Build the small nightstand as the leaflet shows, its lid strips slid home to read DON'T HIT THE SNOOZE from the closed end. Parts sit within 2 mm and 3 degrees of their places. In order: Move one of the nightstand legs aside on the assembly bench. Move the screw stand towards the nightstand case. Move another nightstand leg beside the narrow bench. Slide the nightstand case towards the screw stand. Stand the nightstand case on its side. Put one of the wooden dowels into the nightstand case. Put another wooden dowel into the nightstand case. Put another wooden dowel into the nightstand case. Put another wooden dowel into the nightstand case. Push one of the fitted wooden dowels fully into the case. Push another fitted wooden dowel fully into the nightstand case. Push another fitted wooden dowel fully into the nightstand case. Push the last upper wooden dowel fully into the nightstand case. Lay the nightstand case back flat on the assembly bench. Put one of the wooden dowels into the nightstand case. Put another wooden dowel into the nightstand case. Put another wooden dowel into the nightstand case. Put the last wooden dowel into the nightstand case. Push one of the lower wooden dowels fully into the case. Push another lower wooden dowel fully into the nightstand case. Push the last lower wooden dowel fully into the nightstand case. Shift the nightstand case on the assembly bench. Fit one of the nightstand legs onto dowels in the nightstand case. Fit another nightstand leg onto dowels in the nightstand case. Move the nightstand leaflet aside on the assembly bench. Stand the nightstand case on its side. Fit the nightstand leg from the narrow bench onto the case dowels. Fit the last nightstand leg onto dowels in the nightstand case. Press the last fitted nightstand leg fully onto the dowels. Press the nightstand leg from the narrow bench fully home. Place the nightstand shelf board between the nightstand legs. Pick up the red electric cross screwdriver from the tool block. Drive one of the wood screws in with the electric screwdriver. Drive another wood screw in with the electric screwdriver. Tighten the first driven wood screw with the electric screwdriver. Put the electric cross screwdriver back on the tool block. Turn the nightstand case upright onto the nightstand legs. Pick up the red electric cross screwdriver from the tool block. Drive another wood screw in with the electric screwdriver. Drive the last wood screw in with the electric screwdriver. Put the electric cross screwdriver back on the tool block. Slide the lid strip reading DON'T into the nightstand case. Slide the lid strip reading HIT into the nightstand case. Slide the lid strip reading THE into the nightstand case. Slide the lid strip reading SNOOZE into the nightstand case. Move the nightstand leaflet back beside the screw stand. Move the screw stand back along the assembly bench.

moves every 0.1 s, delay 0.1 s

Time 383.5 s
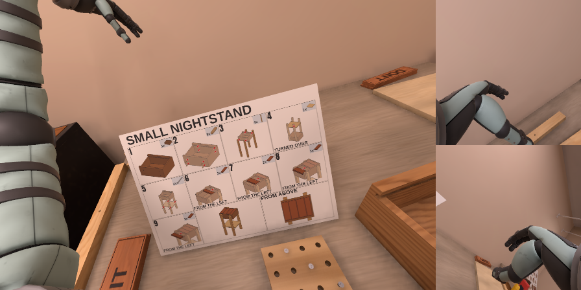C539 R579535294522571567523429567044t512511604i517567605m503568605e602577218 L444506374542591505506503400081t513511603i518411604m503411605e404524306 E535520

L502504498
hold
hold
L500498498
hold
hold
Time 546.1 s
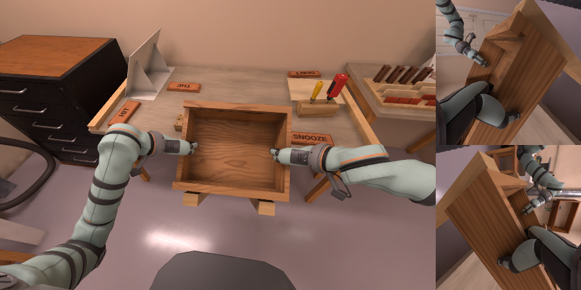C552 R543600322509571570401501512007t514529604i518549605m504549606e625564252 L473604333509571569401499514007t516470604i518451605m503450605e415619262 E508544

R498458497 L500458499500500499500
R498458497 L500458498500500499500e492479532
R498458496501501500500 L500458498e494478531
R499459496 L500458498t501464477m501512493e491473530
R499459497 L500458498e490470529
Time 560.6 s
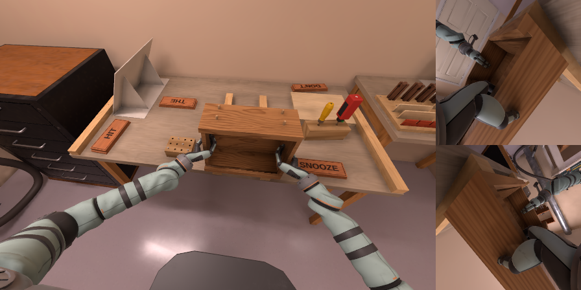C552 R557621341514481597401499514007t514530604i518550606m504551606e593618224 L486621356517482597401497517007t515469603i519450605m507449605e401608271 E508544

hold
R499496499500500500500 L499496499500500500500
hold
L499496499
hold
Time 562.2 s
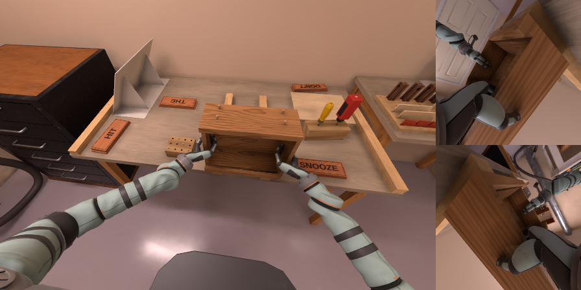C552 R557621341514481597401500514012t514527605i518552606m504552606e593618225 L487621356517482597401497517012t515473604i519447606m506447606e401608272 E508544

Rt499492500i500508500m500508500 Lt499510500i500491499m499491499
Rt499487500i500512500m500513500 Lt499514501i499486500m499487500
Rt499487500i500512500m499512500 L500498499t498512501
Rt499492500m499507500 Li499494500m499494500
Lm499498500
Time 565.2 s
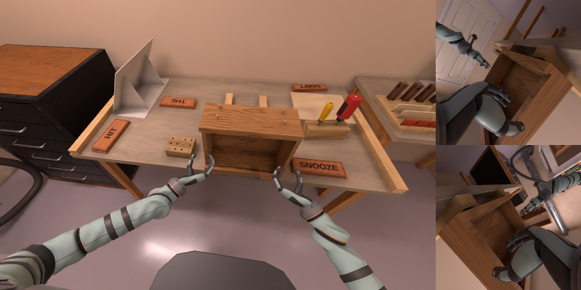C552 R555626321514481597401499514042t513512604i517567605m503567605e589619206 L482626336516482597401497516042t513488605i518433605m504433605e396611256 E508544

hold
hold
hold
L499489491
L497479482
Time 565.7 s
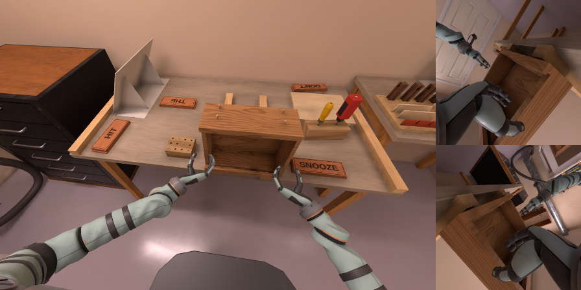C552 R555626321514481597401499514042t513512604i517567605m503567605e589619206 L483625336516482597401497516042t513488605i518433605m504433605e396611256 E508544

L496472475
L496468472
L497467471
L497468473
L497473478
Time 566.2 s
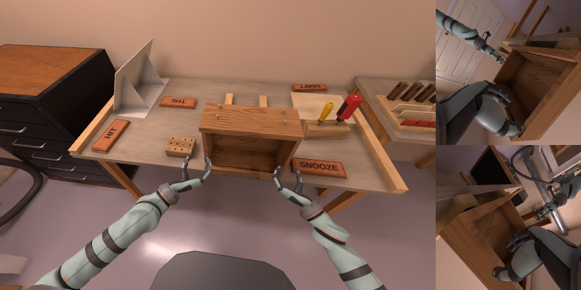C552 R555626321514481597401499514042t513512604i517567605m503567605e589619206 L481610323516483597401497516042t513488605i518433605m504433605e399616234 E508544

L498480484
L499488491
hold
hold
hold
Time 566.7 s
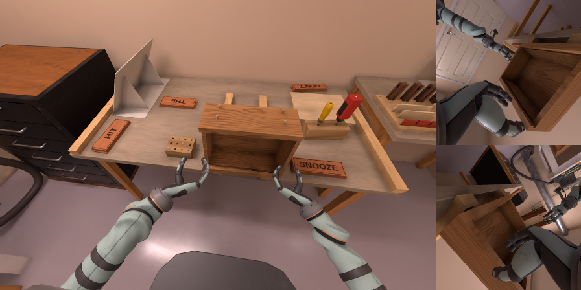C552 R555626321514481597401499514042t513512604i517567605m503567605e589619206 L480603317516482597401497516042t513488605i518433605m504433605e405619221 E508544

hold
R489489492
R477478484
R470472479
R467469477
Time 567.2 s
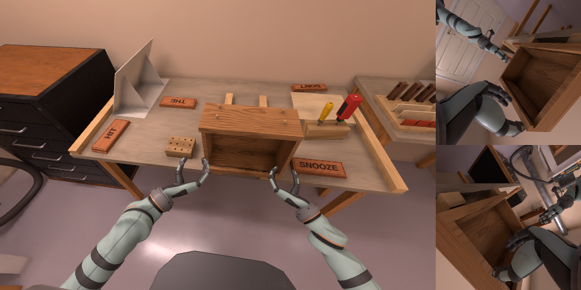C552 R548620317515481597401499515042t513512604i517567605m503567605e589619203 L480603317516482597401497516042t513488605i518433605m504433605e405619222 E508544

R466468476
R467469477
R472474481
R479480486
R488488492
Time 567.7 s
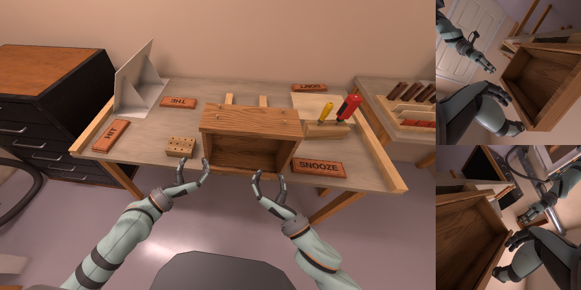C552 R532606306515481597401499515042t513512604i517567605m503567605e586619198 L480603317516482597401497516042t513488605i518433605m504433605e405619222 E508544

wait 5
R500499500
hold
hold
hold
L489493509496504499500t500505500i500495500m500495500
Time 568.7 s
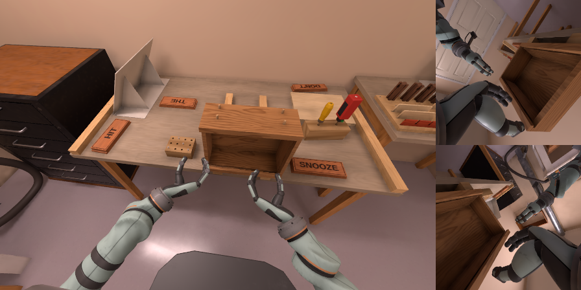C552 R530604305514481597401499514042t513512604i517567605m503567605e585619198 L480603317516482597401497516042t513488605i518433605m504433605e405619222 E508544

L477486518491507498500t500511500i500489500m500489500e473489526
L472481525487509498500e467483534
L472479529485509498500
L474476532484509499500
L479474532484508500500
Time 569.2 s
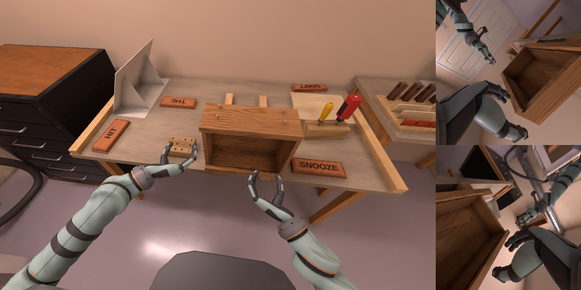C552 R530604305514481597401499514042t513512604i517567605m503567605e585619198 L469597328528499596404504528062t513498605i518423605m504423605e391611237 E508544

L484473532484506501500
L489473533483504502500
L495473533482503503500
L499473533482502504500
L504473532482500504500
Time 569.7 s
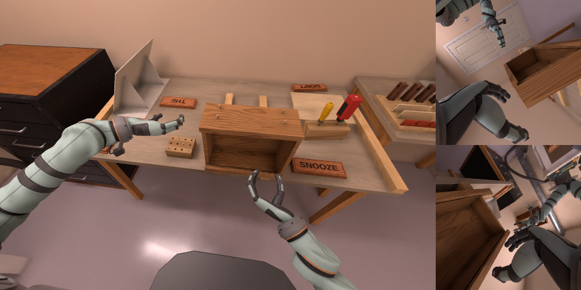C552 R530604305514481597401499514042t513512604i517567605m503567605e585619198 L462584346538530587408513536063t513499605i518423605m504423605e378588264 E508544

L509473532483498505500
L515473531483496506500
L519474530483495506500
L524475530484493506500
L529476529485492506500
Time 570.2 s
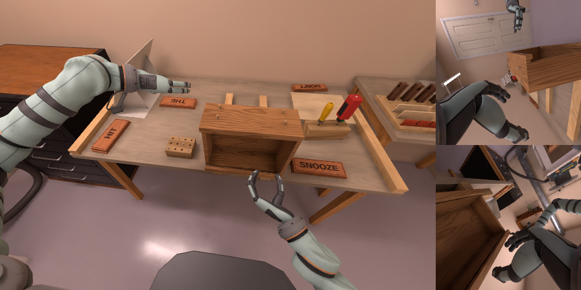C552 R530604305514481597401499515042t513512604i517567605m503567605e585619197 L467572364531561573405515528063t513499605i518423605m504423605e385567289 E508544

L533478528486491506500
L536480527487489506500
L540482526487488505500
L543483525488488505500
L547485524489487505500
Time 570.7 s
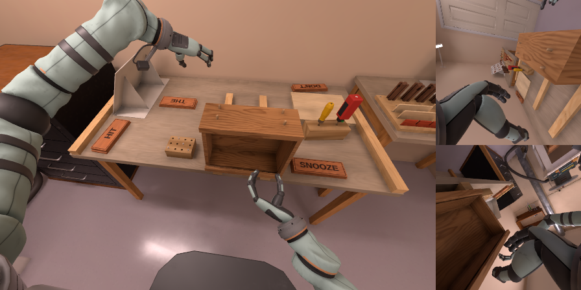C552 R530604305514481597401499515042t513512604i517567605m503567605e585619197 L484562379511582557401509506064t513499605i518423605m504423605e408550309 E508544

L548487522490486505500
L542490518493488504500
L533493512496491503500
L518497505498495502500
R499498499500500500500 L507499500
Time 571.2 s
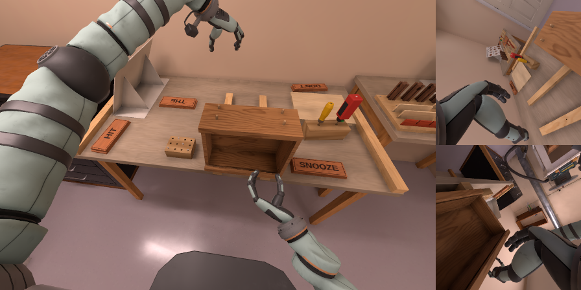C552 R529604304514481597401499515042t513512604i517567605m503567605e584619197 L504555390493591542402500483064t513499605i518423605m504423605e441536315 E508544

hold
hold
hold
hold
hold
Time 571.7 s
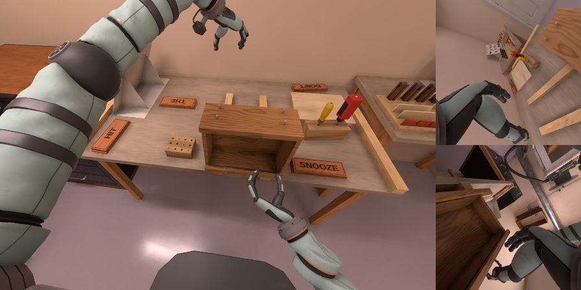C552 R530604304515481597401499515042t513512604i517567605m503567605e585619197 L506556391492591541402500481064t513499605i518423605m504423605e445536315 E508544

L500500498
R499499499
L499499499
hold
hold
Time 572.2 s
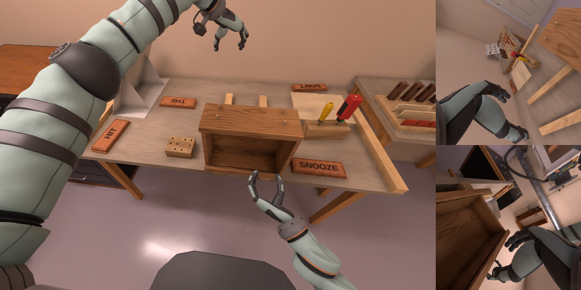C552 R529604304514481597401499515042t513512604i517567605m503567605e585619197 L506556391492591541402500481064t513499605i518423605m504423605e445536315 E508544

B501498499
B504494497
B508487494
B512479491
B515472488
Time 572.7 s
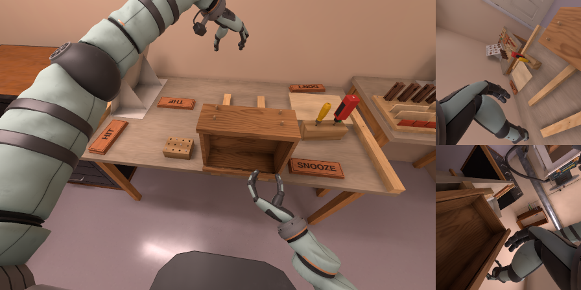C552 R530604305514481597401499515042t513512604i517567605m503567605e586619198 L507556391492591542402500481064t513499605i518423605m504423605e447536316 E508544

B519466485
B523460482
B526455480
B528451478
B529447476
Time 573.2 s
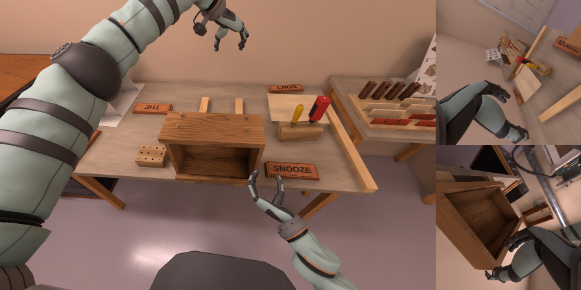C552 R530604305515481597401499515042t513512604i517567605m503567605e585619197 L507556391492591541402500481064t513499605i518423605m504423605e446536316 E508544

B531443475
B533441474
B534439473
B534439473
B534439473
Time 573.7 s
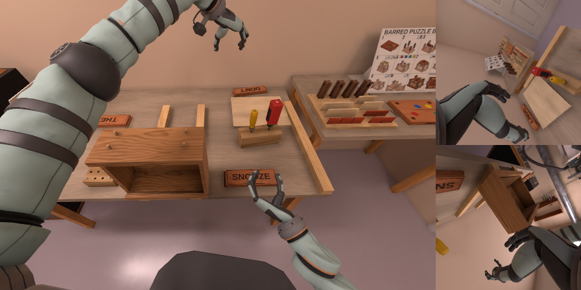C552 R530604304514481597401499515042t513512604i517567605m503567605e585619197 L506556391492591541402500481064t513499605i518423605m504423605e445536315 E508544

B533440473
B532442474
B530445476
B528449478
B526453479
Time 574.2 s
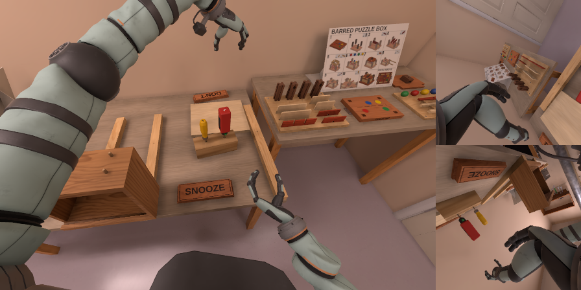C552 R529604304514481597401499514042t513512604i517567605m503567605e584619196 L506556391491591541402499481064t513499605i518423605m504423605e444536315 E508544

B524459481
B521464484
B517470487
B513477490
B509484492
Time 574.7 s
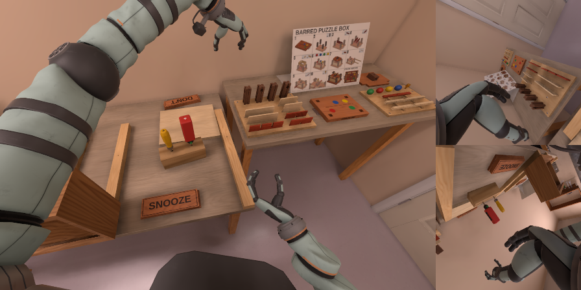C552 R529604304514481597401499514042t513512604i517567605m503567605e584619196 L506556390491591541402499481064t513499605i518423605m504423605e444536315 E508544

B505491496
hold
hold
hold
hold
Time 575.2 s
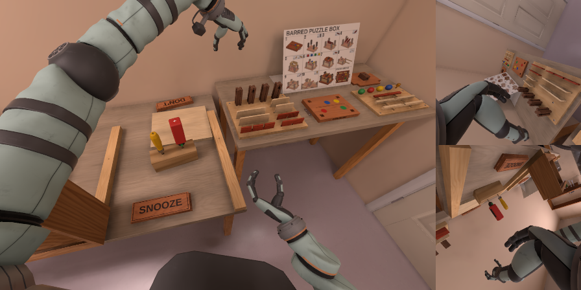C552 R529604304514481597401499514042t513512604i517567605m503567605e585619197 L506556391492591541402500481064t513499605i518423605m504423605e445536315 E508544

hold
hold
hold
hold
L497511488499502503500
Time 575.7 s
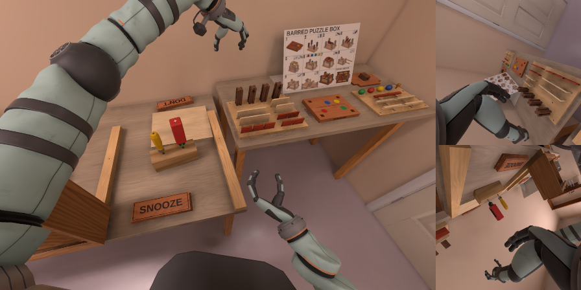C552 R529604304514481597401499515042t513512604i517567605m503567605e584619197 L506556391492591541402499481064t513499605i518423605m504423605e444536315 E508544

L495525479498504507500
L493535476499504507500
L493542476499503505500
L493546478499502503500
L493547480
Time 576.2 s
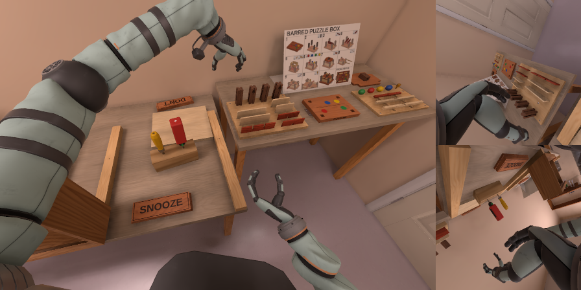C552 R529604304514481597401499514042t513512604i517567605m503567605e585619197 L504573380485590541401490487064t513499605i518423605m504423605e432547316 E508544

L495548482
L496549484500500499500
L497549486500500498500
L498549487500499498500
L499549487500499498500e493527493
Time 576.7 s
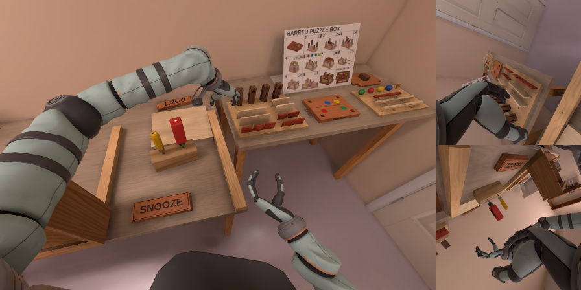C552 R529604305514481597401499514042t513512604i517567605m503567605e585619197 L502598373486590541401491487064t513499605i518423605m504423605e424560314 E508544

L500549488500499497500e495527492
L500550489500498497500
L501549489501498497500
L501549490501498497500
L501547490501498497500
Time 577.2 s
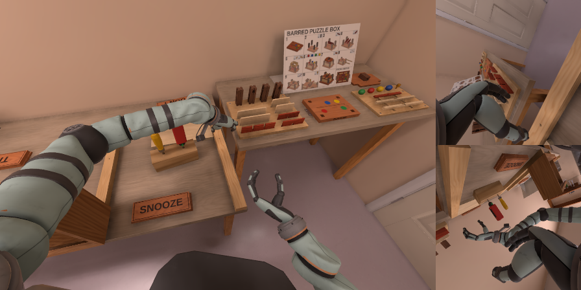C552 R529604305514481597401499515042t513512604i517567605m503567605e585619197 L502626367489591541401496484064t513499605i518423605m504423605e422576309 E508544

L501540492501498498500
L501530494501499498500
L501515496
L500503498
hold
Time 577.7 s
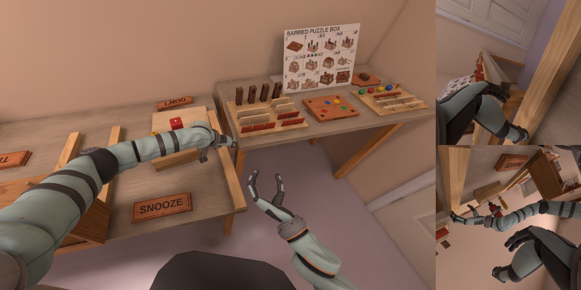C552 R529604305514481597401499515042t513512604i517567605m503567605e585619197 L503646363492591542402500481064t513499605i518423605m504423605e424588304 E508544

hold
hold
hold
L499497500
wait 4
L501498499
L502498499
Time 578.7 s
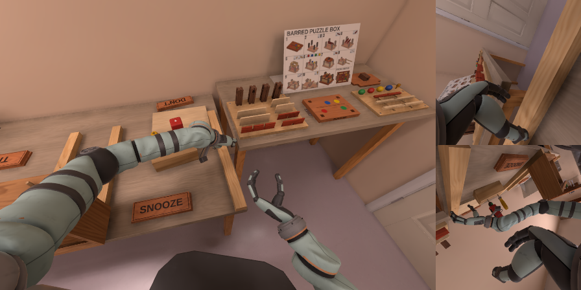C552 R529604305514481597401499515042t513512604i517567605m503567605e585619197 L502645364492591542402500481064t513499605i518423605m504423605e424587304 E508544

hold
hold
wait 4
L499510505500499500500
L498522510500498500500
L497523510
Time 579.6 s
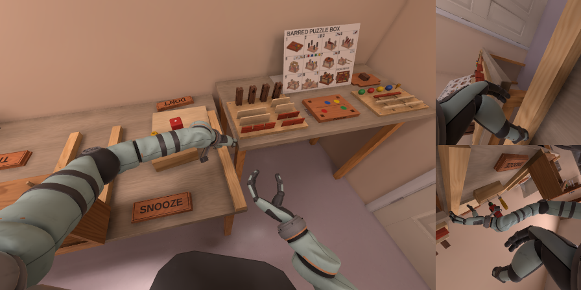C552 R529604305514481597401499515042t513512604i517567605m503567605e585619197 L503647365492591542402500481064t513499605i518423605m504423605e426588304 E508544

L498518508
L498513506
L498508504
L499504501
hold
